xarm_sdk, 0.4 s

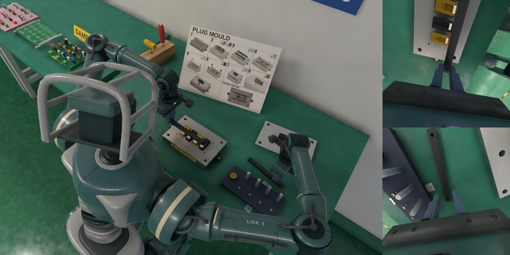R 440 -361 48, -1 -1 -100, 99 -12 0, 30. L 345 98 109, 0 1 -100, -100 -2 0, 16. Base. Camera -147 -395 944, 48 38 -79, 63 -77 2
right.set_servo_cartesian([440.2, -360.9, 47.9, -179.8, 0.5, 82.9])
right.set_gripper_position(231)
left.set_servo_cartesian([344.8, 97.6, 109.2, -179.9, 0.8, -88.9])
left.set_gripper_position(122)
base.move(0.0, 0.0, 0.0)

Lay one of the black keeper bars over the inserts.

right.set_servo_cartesian([440.1, -361.0, 48.0, -179.7, 0.5, 82.9])
left.set_servo_cartesian([341.6, 67.8, 77.4, -179.6, 0.1, -89.2])
left.set_gripper_position(0)
